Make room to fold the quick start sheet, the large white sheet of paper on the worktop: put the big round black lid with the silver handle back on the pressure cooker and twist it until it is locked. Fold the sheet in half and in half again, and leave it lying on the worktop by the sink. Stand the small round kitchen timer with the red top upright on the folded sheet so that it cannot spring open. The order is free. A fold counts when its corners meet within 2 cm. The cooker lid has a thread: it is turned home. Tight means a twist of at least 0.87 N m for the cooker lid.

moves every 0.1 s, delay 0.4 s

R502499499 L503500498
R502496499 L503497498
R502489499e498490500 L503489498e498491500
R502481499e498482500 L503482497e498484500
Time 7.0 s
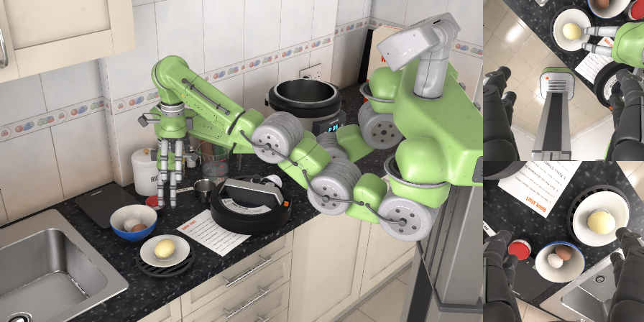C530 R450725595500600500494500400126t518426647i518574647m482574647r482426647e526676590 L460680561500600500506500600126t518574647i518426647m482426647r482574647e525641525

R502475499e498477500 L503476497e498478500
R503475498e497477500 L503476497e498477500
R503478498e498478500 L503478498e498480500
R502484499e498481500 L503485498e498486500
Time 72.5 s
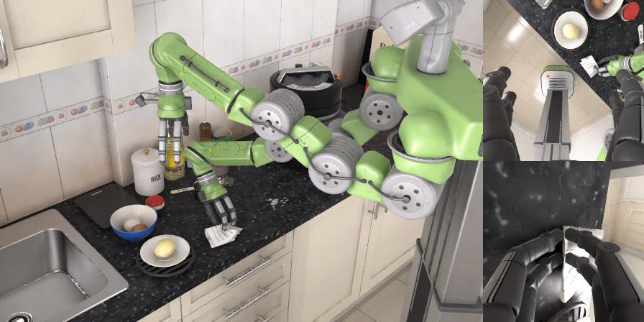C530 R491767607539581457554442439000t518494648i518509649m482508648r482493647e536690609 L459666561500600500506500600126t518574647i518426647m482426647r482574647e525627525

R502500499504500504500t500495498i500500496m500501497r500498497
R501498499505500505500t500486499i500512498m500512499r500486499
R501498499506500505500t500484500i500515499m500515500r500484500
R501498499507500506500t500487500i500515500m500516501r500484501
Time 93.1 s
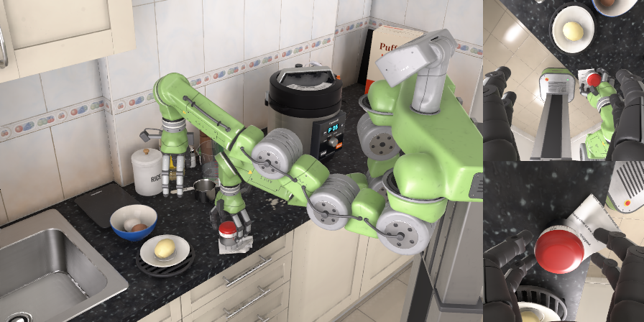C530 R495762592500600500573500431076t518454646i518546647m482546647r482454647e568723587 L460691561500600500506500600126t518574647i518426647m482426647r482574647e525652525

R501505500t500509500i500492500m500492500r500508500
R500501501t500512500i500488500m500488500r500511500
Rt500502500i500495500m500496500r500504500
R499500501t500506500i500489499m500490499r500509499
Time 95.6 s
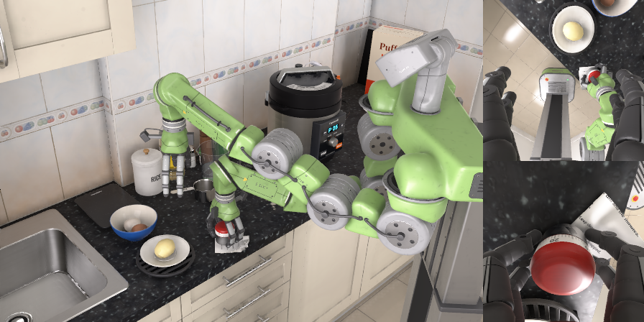C530 R490769594499600501570501429052t518466646i518534647m482534646r482466647e565728588 L460691561500600500506500600126t518574647i518426647m482426647r482574647e525652525

R500500499
R497500502
R494500505
R494501506i500498500
R494500506
R494500507
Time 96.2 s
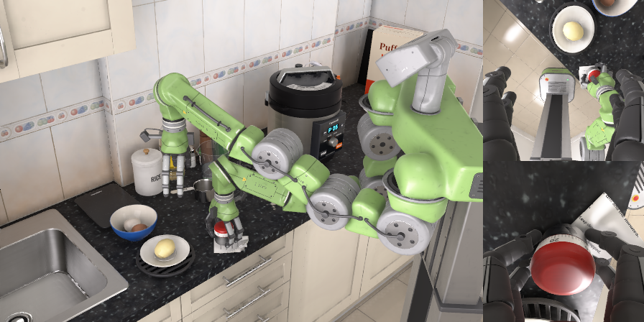C530 R490769594499600501570501429052t518466646i518534646m482534646r482466647e564728588 L460691561500600500506500600126t518574647i518426647m482426647r482574647e525652525

R494500507
R494500506
R493500506
R494500506
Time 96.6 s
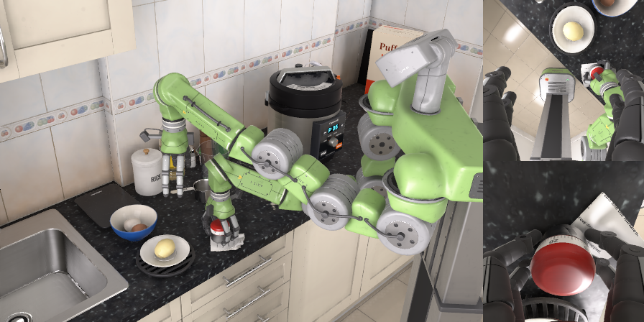C530 R486769597499600501571501429052t518466646i518534646m482534647r482466647e561727589 L460691561500600500506500600126t518574647i518426647m482426647r482574647e525652525

R495500506i500499501
R497500504
hold
Ri500499500
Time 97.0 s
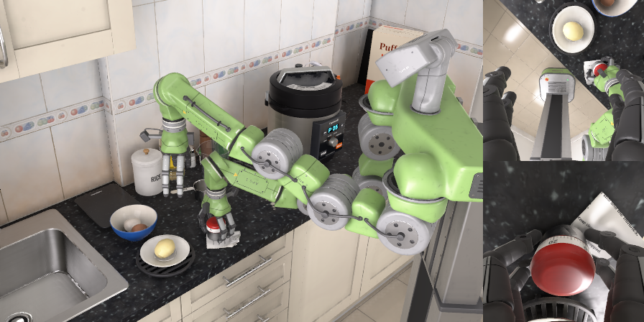C530 R483769600499600501571501429052t518466646i518534646m482534647r482466647e558726590 L460691561500600500506500600126t518574647i518426647m482426647r482574647e525652525

hold
R501500499
R501495499
R501488499t500497500i500503500m500502500r500497500
R501482499t500492500i500509500m500509500r500492500
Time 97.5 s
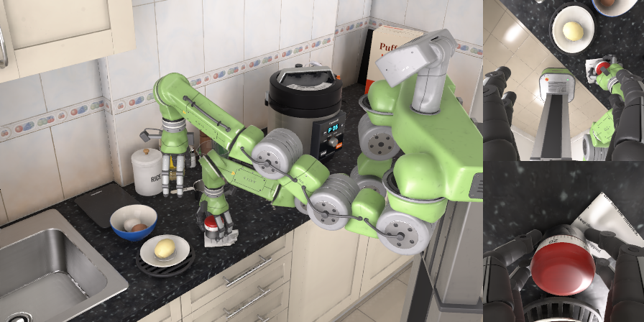C530 R482769601499600501570501429052t518466646i518534647m482534647r482466647e557726591 L460691561500600500506500600126t518574647i518426647m482426647r482574647e525652525

R501480499t500486500i500514500m500514500r500486500
R502484498t500487500i500514500m500514500r500486500
R503490498
R503495497
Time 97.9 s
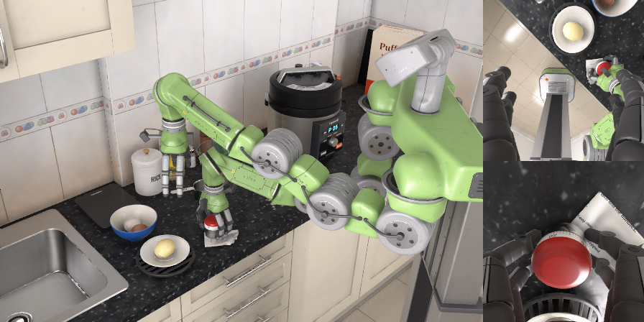C530 R482766601499600501570502429054t518465646i518534647m482535647r482465647e556725591 L460691561500600500506500600126t518574647i518426647m482426647r482574647e525652525

R503498497
R504499497
R505499497
R505500496
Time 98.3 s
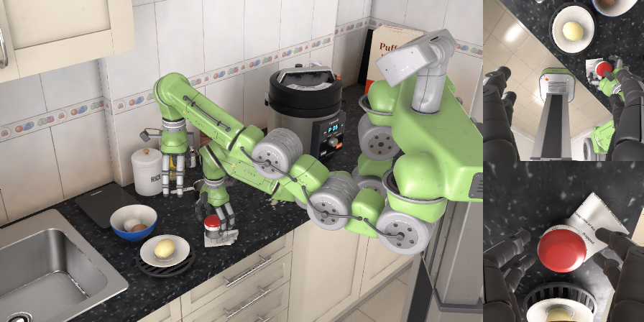C530 R482760601499600501570502429082t518451646i518549647m482549647r482451647e556721591 L460691561500600500506500600126t518574647i518426647m482426647r482574647e525652525

R505502497
R503508498
R501514499
R501515499
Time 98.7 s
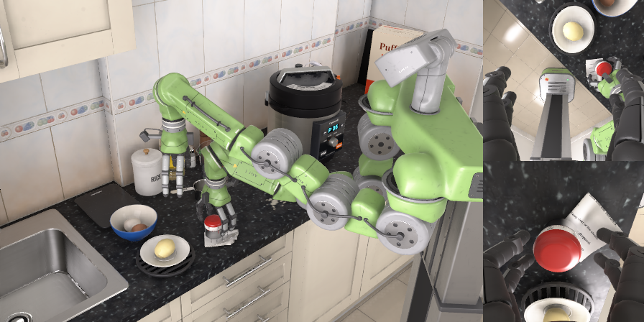C530 R483760600499600501571502429083t518450646i518550647m482550647r482450647e557721590 L460691561500600500506500600126t518574647i518426647m482426647r482574647e525652525

R501514499
R501511499
R502507499t500502500i500498500m500498500r500502500
R502502498t500505500i500496500m500496500r500504500
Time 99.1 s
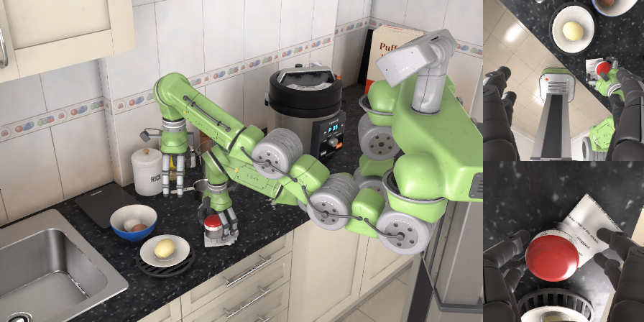C530 R484765600499600501571502429083t518450646i518550647m482550647r482450647e558724590 L460691561500600500506500600126t518574647i518426647m482426647r482574647e525652525

R503501497t500509500i500490500m500490500r500510500
R503501497t500503500i500496500m500496500r500503500
R503501498i500496500m500496500r500503500
R503501498t500506500i500488499m500489499r500510499
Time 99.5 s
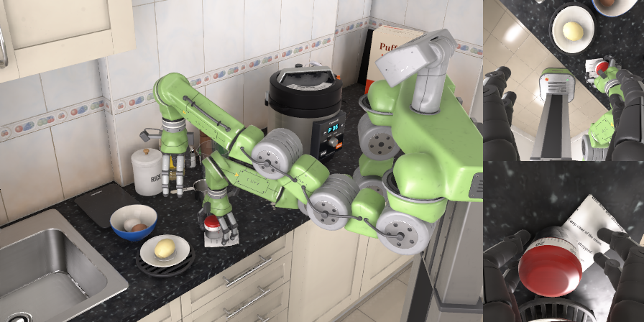C530 R484769600499600501571501429083t518451646i518550647m482549647r482451647e559727590 L460691561500600500506500600126t518574647i518426647m482426647r482574647e525652525

R504501497t500511499i500482498m500483498r500517498
R504500497t500512499i500482498m500482498r500518498
R503500497t500512499i500483498m500483498r500516498
R503499497t500498501i500504502m500505502r500495501
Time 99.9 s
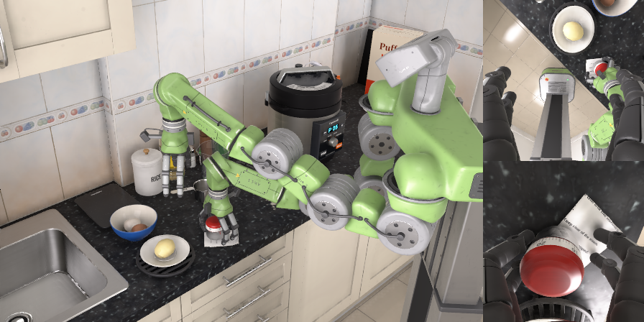C530 R485769599499600501571501429073t518456646i518545646m482544647r482455647e560727590 L460691561500600500506500600126t518574647i518426647m482426647r482574647e525652525

R503499497t500499501i500503502m500505502r500497501
R503500497r500497501
R503500497t500501500i500502501m500504501
R503501497i500502501r500501500
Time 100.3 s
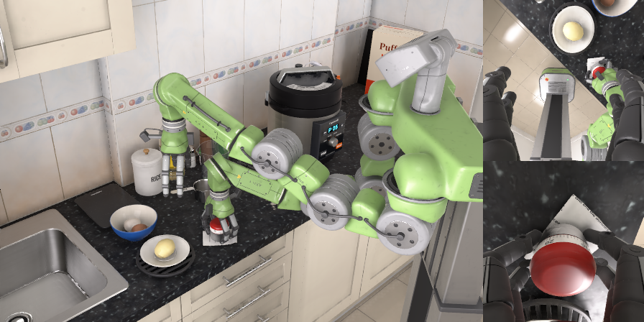C530 R486769598499600501570501429049t518467646i518532645m482530645r482468646e561727589 L460691561500600500506500600126t518574647i518426647m482426647r482574647e525652525

R502500498
R502498499
R502495499t500498500i500505500m500506500r500498500
R501490499t500496500i500507500m500504499r500496500
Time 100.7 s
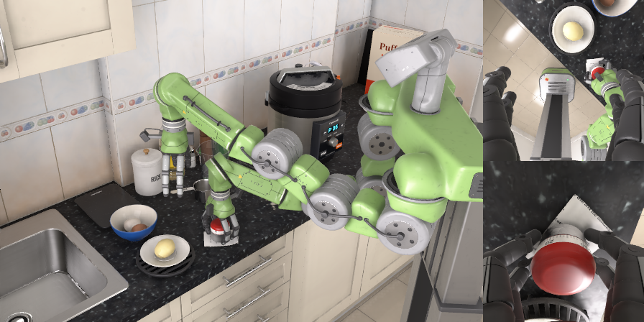C530 R487769597499600501571502429052t518465647i518534647m482534647r482465647e561727589 L460691561500600500506500600126t518574647i518426647m482426647r482574647e525652525

R501486499i500507500m500502499
R501483498i500502500
R501483499i500499499r500499500
R501488499
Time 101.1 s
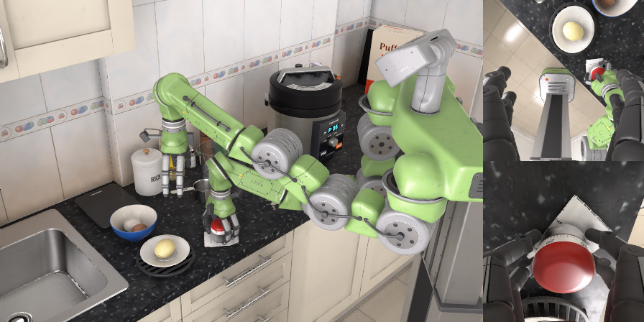C530 R487768597499600501570501429055t518465647i518536647m482538647r482465647e562727589 L460691561500600500506500600126t518574647i518426647m482426647r482574647e525652525

hold
Ri500499500
hold
R501497499t500497500i500502500m500503500r500497500e499496500
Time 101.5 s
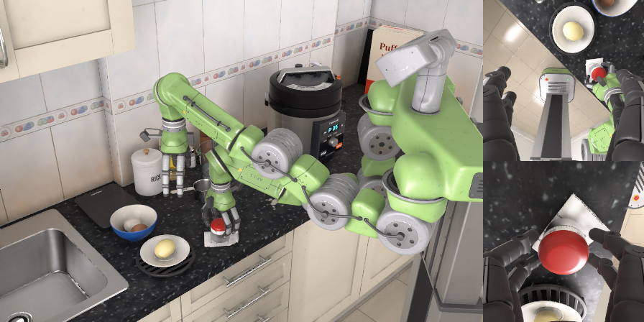C530 R487761597499600501570502429061t518462647i518539647m482538646r482462647e561723589 L460691561500600500506500600126t518574647i518426647m482426647r482574647e525652525

R501487499t500494500i500506500m500506500r500494500
R502475499500500501500m500505500
R502468499500500503500
R502465499500500506500
R502464498501500509500
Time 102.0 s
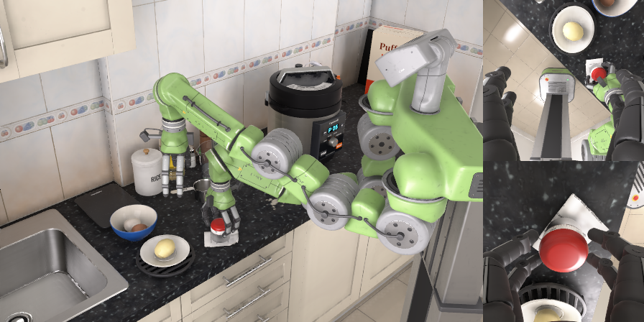C530 R487760597499600501571502429061t518461647i518538646m482539646r482462647e561722589 L460691561500600500506500600126t518574647i518426647m482426647r482574647e525652525

R503463498501500510500
R503462499501500511500
R502465499501500511500
R502479499
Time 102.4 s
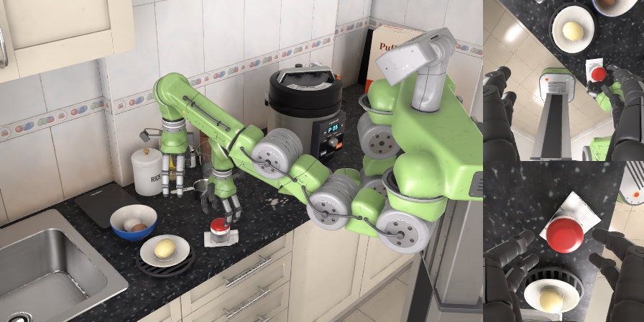C530 R487748597494600501570505429071t518456647i518544646m482543646r482457647e562715589 L460691561500600500506500600126t518574647i518426647m482426647r482574647e525652525

R501493499500500502500
hold
hold
hold
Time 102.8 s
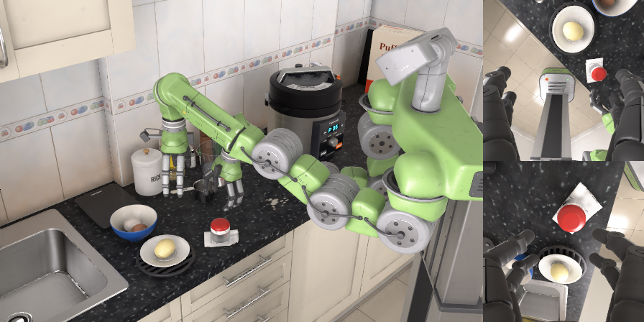C530 R487732597477597503568518429072t518456647i518544646m482543646r482457647e566713589 L460691561500600500506500600126t518574647i518426647m482426647r482574647e525652525

hold
hold
hold
hold
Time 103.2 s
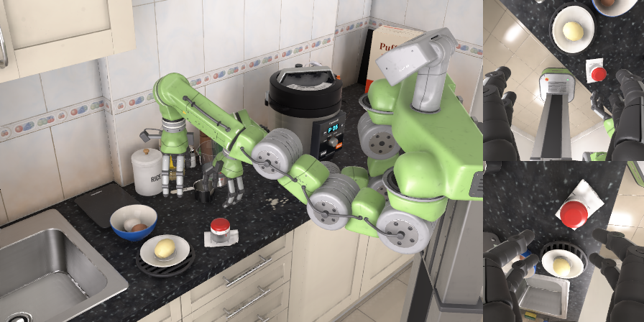C530 R487730597476597503568519429072t518456647i518544646m482543646r482457647e566713589 L460691561500600500506500600126t518574647i518426647m482426647r482574647e525652525

hold
hold
hold
hold
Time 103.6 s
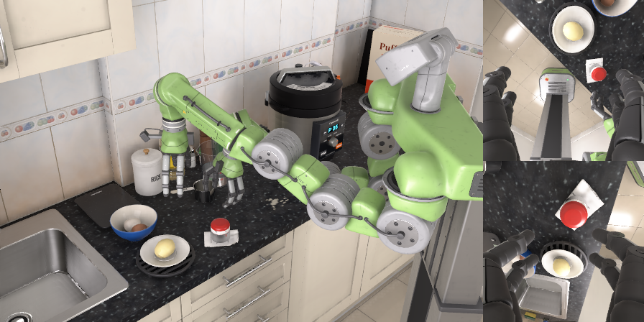C530 R487730597476597503568519429072t518456647i518544646m482543646r482457647e566712589 L460691561500600500506500600126t518574647i518426647m482426647r482574647e525652525

hold
hold
hold
hold
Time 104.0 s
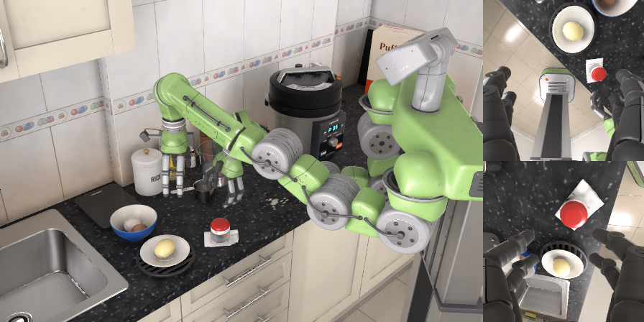C530 R487730597476597503568519429072t518456647i518544646m482543646r482457647e566712589 L460691561500600500506500600126t518574647i518426647m482426647r482574647e525652525

done
